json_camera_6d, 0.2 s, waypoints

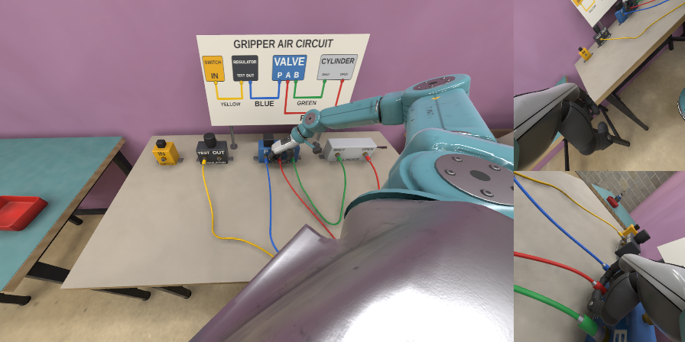R 93 -34 719, 0 61 79, -100 0 0, 1, tips 20 35 105, 19 57 106, 7 45 63. L -461 372 242, 0 66 75, -2 75 -66, 9, tips 18 -30 106, 18 -65 107, 7 -43 74. Base. Head -42 49. Camera 1407, 0 -66 -75
{"right": {"position": [0.093, -0.034, 0.719], "rotation": [0.003, 0.791, -0.612, -1.000, 0.002, -0.003], "gripper": 0.001, "thumb": [0.020, 0.035, 0.105], "index": [0.019, 0.057, 0.106], "middle": [0.007, 0.045, 0.063]}, "left": {"position": [-0.461, 0.372, 0.242], "rotation": [1.000, 0.010, -0.015, -0.017, 0.750, -0.661], "gripper": 0.009, "thumb": [0.018, -0.030, 0.106], "index": [0.018, -0.065, 0.107], "middle": [0.007, -0.043, 0.074]}, "base": [0.000, 0.000, 0.000], "head": [-0.733, 0.851]}

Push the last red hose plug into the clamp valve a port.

{"right": {"position": [0.094, -0.042, 0.725], "rotation": [-0.007, 0.793, -0.610, -1.000, -0.008, 0.001], "gripper": 0.000, "thumb": [0.020, 0.053, 0.095], "index": [0.022, 0.042, 0.097], "middle": [0.007, 0.045, 0.063]}, "left": {"position": [-0.461, 0.371, 0.243], "rotation": [1.000, 0.010, -0.014, -0.017, 0.749, -0.663], "gripper": 0.010, "thumb": [0.018, -0.029, 0.106], "index": [0.018, -0.065, 0.107], "middle": [0.007, -0.043, 0.073]}, "base": [0.000, 0.000, 0.000], "head": [-0.732, 0.851]}
